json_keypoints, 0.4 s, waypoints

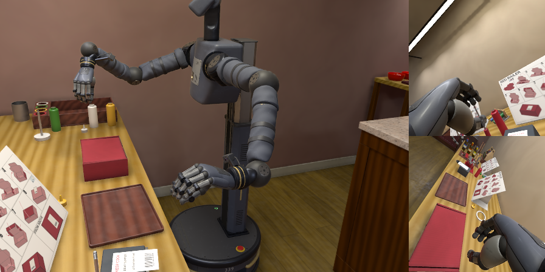R 596 -4 1062, 0 0 -100, 29 96 0, 25, tips 15 27 125, 21 67 125, 4 67 125, -13 67 121, -27 70 109. L 384 797 1023, 83 9 -55, -53 -17 -83, 29, tips 15 -25 124, 21 -69 125, 4 -69 125, -12 -69 122, -28 -71 109. Base. Camera 554 1522 1480, -28 -88 -37, -96 29 2
{"right": {"points": [595.6, -5.0, 1181.9, 589.1, -26.0, 1061.9, 602.1, 17.1, 1062.0], "thumb": [15.3, 27.0, 124.6], "index": [20.9, 66.7, 125.4], "middle": [3.9, 67.3, 125.3], "ring": [-12.8, 67.0, 121.5], "little": [-27.5, 69.8, 109.2]}, "left": {"points": [284.3, 786.5, 1088.4, 371.0, 793.0, 1002.2, 396.9, 801.3, 1042.8], "thumb": [15.1, -24.9, 124.1], "index": [21.1, -68.6, 125.2], "middle": [4.0, -68.9, 125.4], "ring": [-12.3, -69.3, 121.7], "little": [-27.7, -71.3, 109.3]}, "base": [0.0, 0.0, 0.000]}

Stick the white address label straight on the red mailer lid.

{"right": {"points": [596.0, -4.9, 1181.1, 589.7, -25.6, 1061.0, 602.6, 16.8, 1061.2], "thumb": [14.6, 26.8, 124.0], "index": [20.8, 66.3, 125.2], "middle": [3.9, 66.6, 125.4], "ring": [-12.8, 67.3, 121.5], "little": [-27.6, 68.2, 109.3]}, "left": {"points": [319.2, 803.0, 1062.2, 408.5, 811.6, 978.8, 433.0, 821.3, 1020.7], "thumb": [15.1, -24.8, 125.0], "index": [21.1, -68.8, 124.5], "middle": [3.9, -68.8, 125.4], "little": [-27.7, -71.1, 109.3]}}
